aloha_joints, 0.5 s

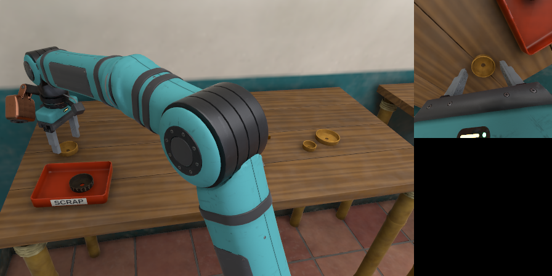R joints -36 21 82 0 77 -26, 709 472 879, 0 0 -100, -88 47 0, 73. Camera -75 237 1416, 80 -18 -57, -18 -98 5
[-0.629, 0.362, 1.424, 0.001, 1.351, -0.455, 0.67]

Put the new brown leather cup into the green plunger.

[-0.631, 0.374, 1.448, 0.001, 1.315, -0.454, 0.67]
